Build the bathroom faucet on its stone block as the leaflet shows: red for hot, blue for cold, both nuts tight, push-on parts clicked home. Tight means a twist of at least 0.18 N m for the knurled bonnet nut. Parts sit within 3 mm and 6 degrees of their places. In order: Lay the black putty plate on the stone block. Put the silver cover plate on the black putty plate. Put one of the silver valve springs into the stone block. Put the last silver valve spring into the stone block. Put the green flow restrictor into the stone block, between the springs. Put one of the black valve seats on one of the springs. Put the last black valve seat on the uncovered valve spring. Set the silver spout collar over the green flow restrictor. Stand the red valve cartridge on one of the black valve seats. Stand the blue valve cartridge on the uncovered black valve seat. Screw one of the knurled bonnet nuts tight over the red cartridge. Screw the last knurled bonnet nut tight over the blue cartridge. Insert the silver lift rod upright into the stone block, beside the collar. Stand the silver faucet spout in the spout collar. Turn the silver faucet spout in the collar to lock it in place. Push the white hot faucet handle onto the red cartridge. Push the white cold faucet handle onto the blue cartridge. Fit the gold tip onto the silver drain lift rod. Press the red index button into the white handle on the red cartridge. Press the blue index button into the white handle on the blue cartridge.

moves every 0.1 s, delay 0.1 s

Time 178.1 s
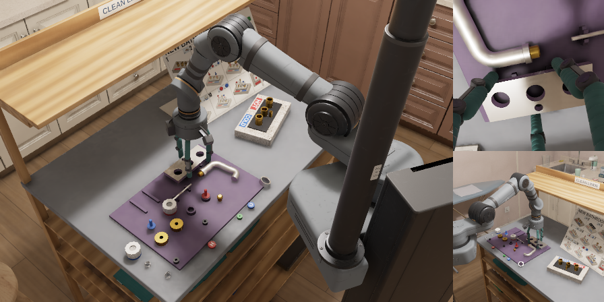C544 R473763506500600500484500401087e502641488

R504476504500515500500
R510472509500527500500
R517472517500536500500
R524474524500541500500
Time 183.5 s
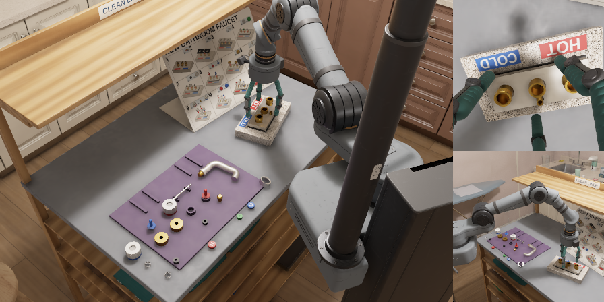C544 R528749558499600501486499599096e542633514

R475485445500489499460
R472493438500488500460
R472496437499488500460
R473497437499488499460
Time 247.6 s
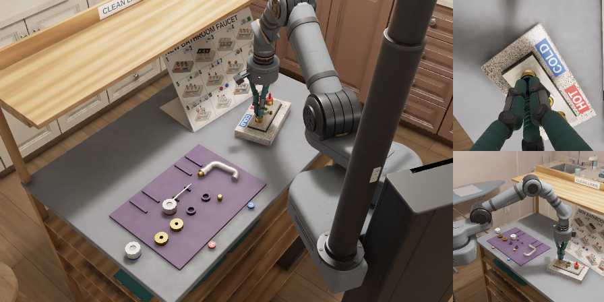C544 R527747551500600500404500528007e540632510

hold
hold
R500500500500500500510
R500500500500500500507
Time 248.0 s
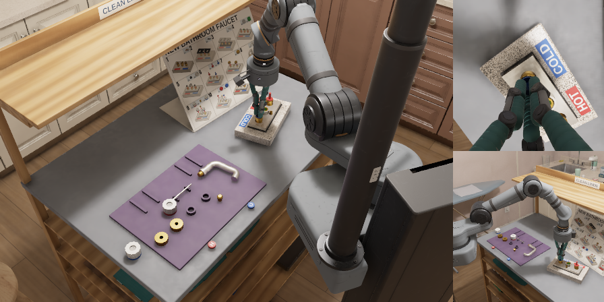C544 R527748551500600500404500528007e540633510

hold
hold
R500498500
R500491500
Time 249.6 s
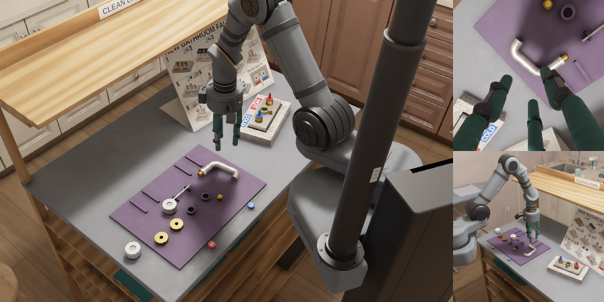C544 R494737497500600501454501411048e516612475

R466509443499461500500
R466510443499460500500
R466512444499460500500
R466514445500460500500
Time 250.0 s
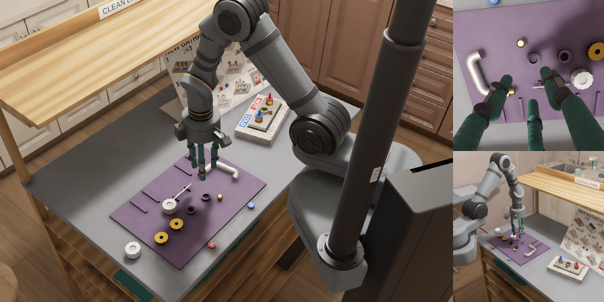C544 R479741472500600500512500401048e503615460

R467517446500461500500
R471520451499465501500
R476523460499469501500
R485521476499477501500
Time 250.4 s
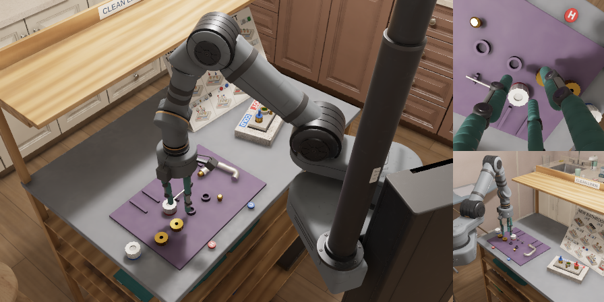C544 R468748453501600501557500418048e493620448

R492517488499486500500
R497510496499493501500
hold
hold
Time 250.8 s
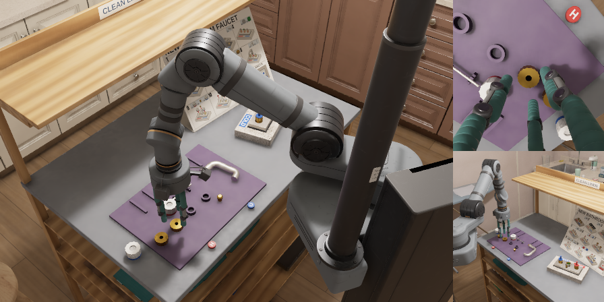C544 R465755448500600500572500431048e487626444

R500499501500501500500
hold
hold
R500506500
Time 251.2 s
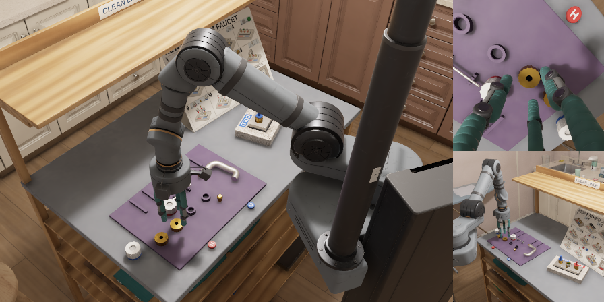C544 R465754448500600500572500430048e487626444

R500511499
R499516499
R499518499
R500515500
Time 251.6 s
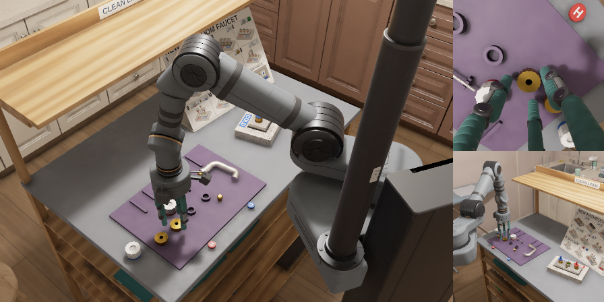C544 R464760448500600500572500430048e485630444

R500510500500500500474
R500505500
R500502500
hold
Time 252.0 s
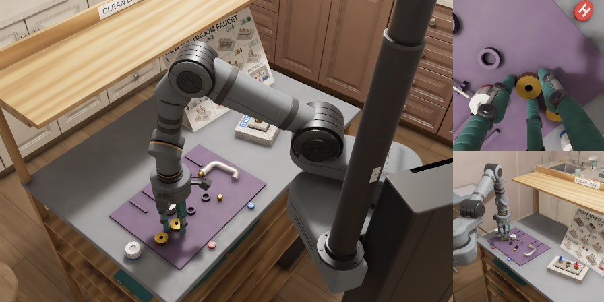C544 R464764447500600500572500430037e483634445

hold
hold
R500492500
R501482502500499500500
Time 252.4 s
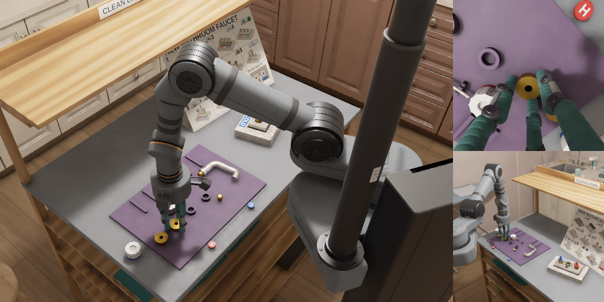C544 R464763447500600500572500430034e484633445

R507472511500498500500
R514466523500496500500
R521467538500495500500
R527473548500495500500e529476531
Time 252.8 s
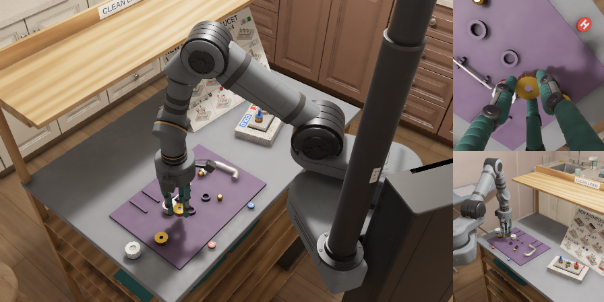C544 R468751454499600500575501434034e490624448

R530479553500495499500
R531483553500495499500
R532486555500495499500
R533489557500495500500
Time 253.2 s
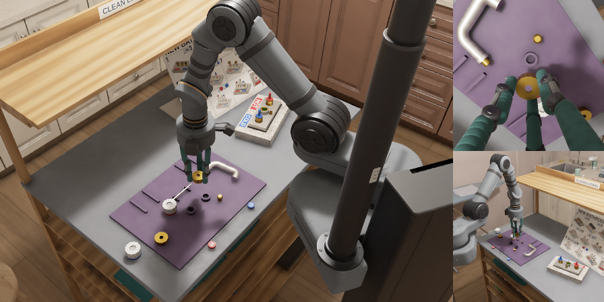C544 R483741480500600500580500440034e507615467

R532490557501494500500
R532491556501494500500
R532493556501495500500
R532494556500495500500
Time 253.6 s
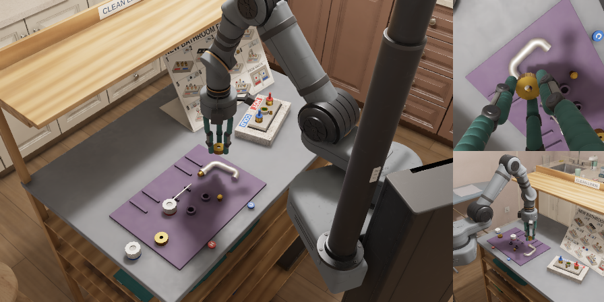C544 R495738501500600500584500447034e517613479

R532495556500494500500
R532496556501494500500
R532497556501495500500
R532497557501495500500
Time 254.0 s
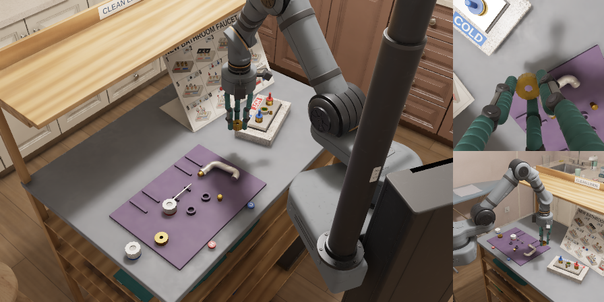C544 R510736526500600500589500454034e530616494

R532498557501494500500
R532499557501494500500
R532500556501495500500
R531501555501495500500
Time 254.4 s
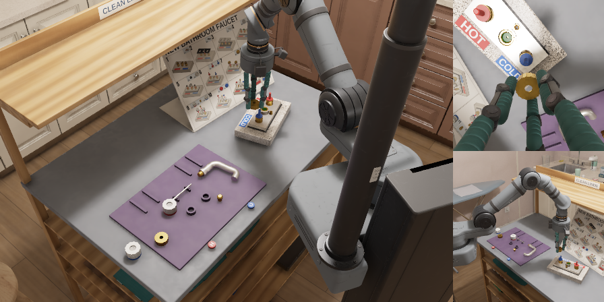C544 R524735550500600499592500461034e542623508

R528503551501495500500
R524504544502496501500
R517505532502497501500
R510505520501498500500
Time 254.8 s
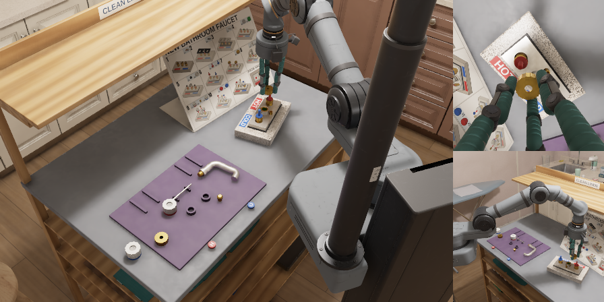C544 R536737572499600499595500468034e553638521

R503503509
R500501503
R500500501501500500500
R500499500
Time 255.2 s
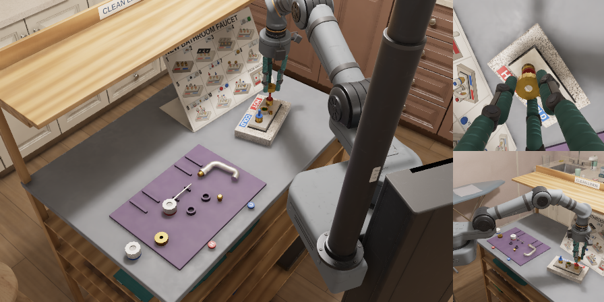C544 R537738574500600500595500469034e554641522

hold
R499501500
R500505500
R500508499
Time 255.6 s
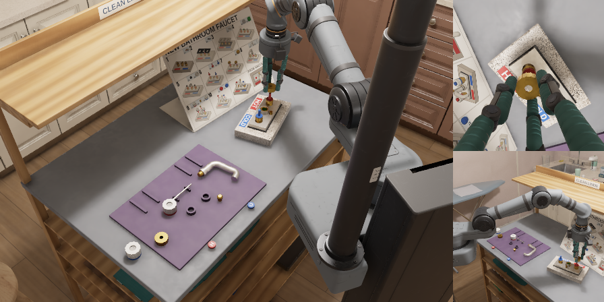C544 R537738574500600500595500469034e554641522

R500509499
R500508500
R500507500
R500506500
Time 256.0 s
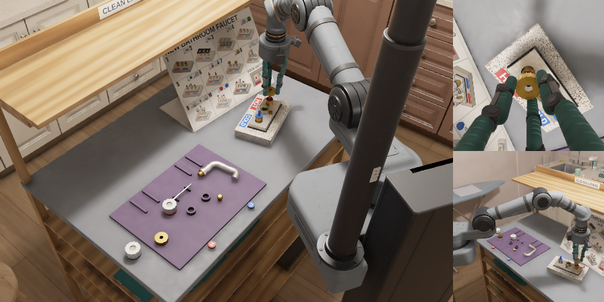C544 R537742574500600500595500469034e553643523

R500507500
R500507500
R500507500
R500506500
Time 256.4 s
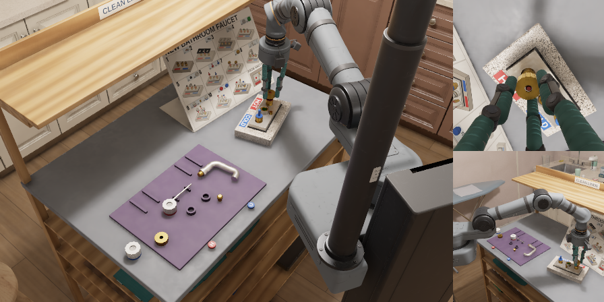C544 R537746574500600500595500469034e553645523

R500506500
R500507500
R500507500
R500506500
